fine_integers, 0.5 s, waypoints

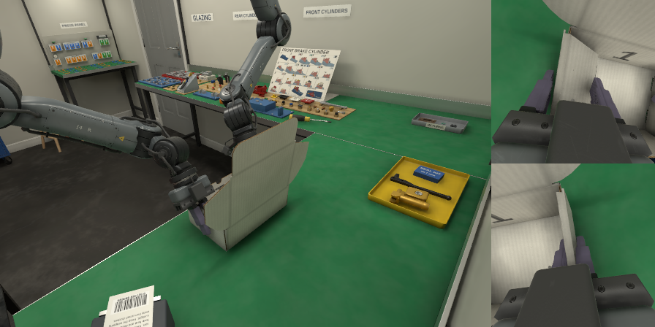R 224 -70 34, 54 -1 -84, -1 -100 0, 13. L 226 136 57, 53 -10 -84, -1 -99 11, 60. Base. Camera 651 -334 498, -63 59 -50, 71 70 -6
22375,-6965,3446,30081,-193,8852,1275,22576,13644,5730,29151,326,8421,6005,0,0,0

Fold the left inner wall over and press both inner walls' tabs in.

22389,-6968,3470,30113,-180,8806,924,22669,15392,3474,30202,-106,8689,3305,-1,8,0
